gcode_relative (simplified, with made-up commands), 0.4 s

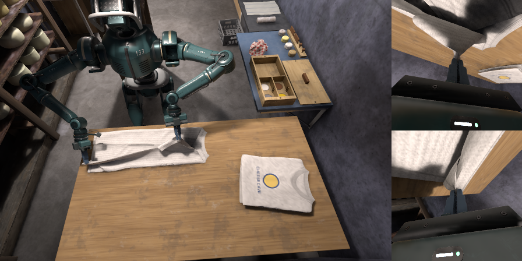R 522 -297 71, 71 -2 -70, 50 72 49, 4. L 469 216 161, 62 4 -78, -18 98 -9, 2. Base. Camera 989 292 1060, -52 2 -85, 7 100 -3

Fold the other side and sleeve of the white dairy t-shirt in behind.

T1 G91 G1 X15.9 Y-0.3 Z7.8 A0.0 B1.6 C0.0 S6.4
T2 G91 G1 X41.7 Y-0.9 Z18.2 A0.0 B-1.6 C0.1 S0.0
